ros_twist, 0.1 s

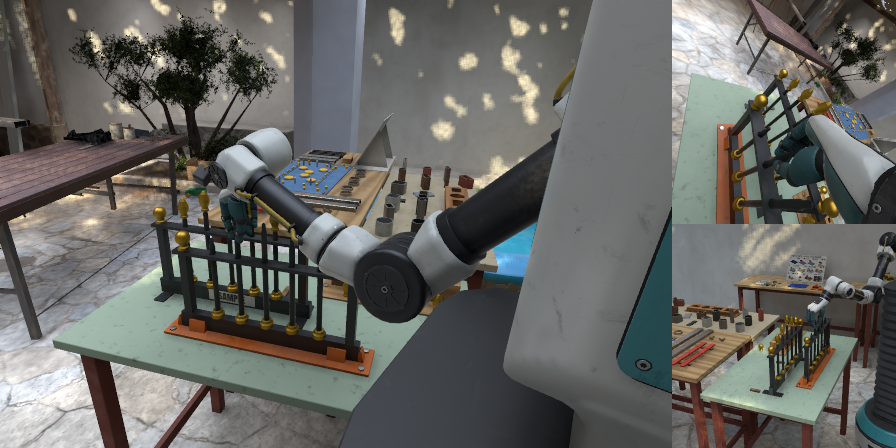R 625 -239 259, 5 -5 -100, 95 -30 6, 2, tips 16 37 124, 22 56 126, 4 52 126, -12 49 121, -27 50 109. Base. Camera 57 250 585, 51 -77 -38, -82 -57 4

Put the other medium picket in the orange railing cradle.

twist: {linear: {x: -0.003, y: 0.000, z: -0.027}, angular: {x: 0.00, y: 0.00, z: 0.00}}
gripper: {position: 0.000}
thumb: {thumb_x: 0.000, thumb_y: 0.000, thumb_z: 0.000}
index: {index_x: 0.000, index_y: 0.000, index_z: 0.000}
middle: {middle_x: 0.000, middle_y: 0.000, middle_z: 0.000}
ring: {ring_x: 0.000, ring_y: 0.000, ring_z: 0.000}
little: {little_x: 0.000, little_y: 0.000, little_z: 0.000}
cmd_vel: {linear: {x: 0.000, y: 0.000}, angular: {z: 0.00}}
